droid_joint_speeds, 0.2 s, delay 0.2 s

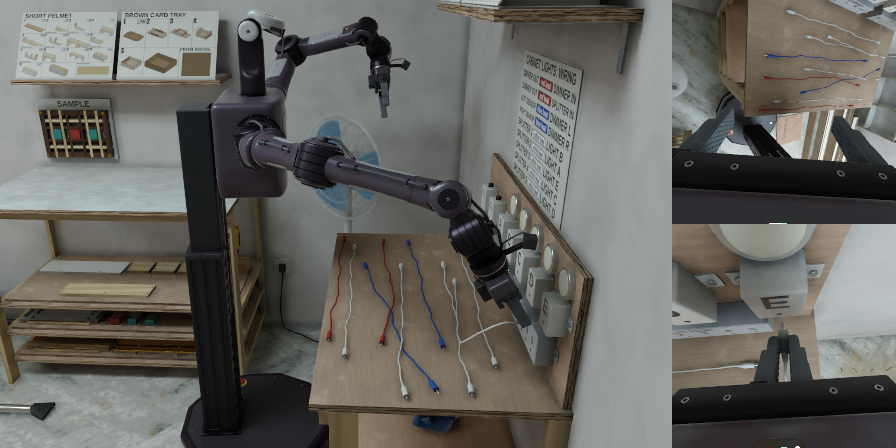R joints 103 63 -122 40 -46 25 -93, 614 -676 1032, 54 -6 -84, -11 -99 0, 10. L joints 159 56 -137 97 -77 58 128, 459 259 1275, 6 -49 -87, -7 -87 49, 110. Torso joints 777. Base. Camera 204 -1640 1622, 4 93 -37, 100 -5 -1

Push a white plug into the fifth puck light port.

[-0.14, -0.24, -0.05, -0.37, 0.06, 0.22, 0.04, 1.00, -0.01, -0.01, 0.00, 0.00, 0.00, 0.00, 0.00, 0.00, 0.000, 0.000, 0.000, 0.00]
